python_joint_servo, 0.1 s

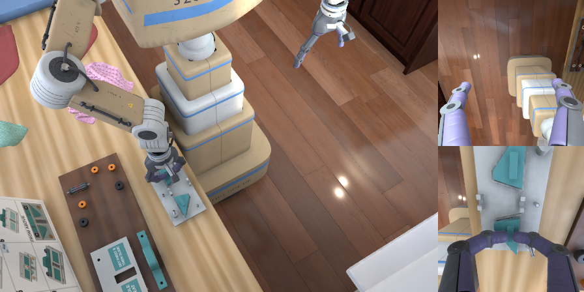R joints 94 36 -126 99 -55 -2 -120, 369 -295 742, -2 2 -100, 1 -100 -2, 5, tips 0 -12 129, 0 9 130. L joints 128 25 -115 115 -69 26 -93, 357 200 972, 0 0 -100, 0 -100 0, 126, tips 0 75 146, 0 -74 147. Torso joints 459. Base. Camera 885 -406 1778, -44 24 -86, 50 87 -1
right.servo_j([1.634, 0.637, -2.192, 1.726, -0.960, -0.042, -2.087])
right.gripper.move(0.005)
right.move_thumb(0.000, -0.012, 0.129)
right.move_index(0.000, 0.009, 0.130)
left.servo_j([2.233, 0.439, -2.008, 2.000, -1.198, 0.451, -1.620])
left.gripper.move(0.126)
left.move_thumb(0.000, 0.075, 0.146)
left.move_index(0.000, -0.074, 0.147)
torso.move(0.459)
base.move(0.000, 0.000, 0.000)

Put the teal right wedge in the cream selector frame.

right.servo_j([1.627, 0.635, -2.193, 1.725, -0.955, -0.048, -2.087])
right.gripper.move(0.000)
right.move_thumb(0.000, -0.008, 0.127)
right.move_index(0.000, 0.004, 0.127)
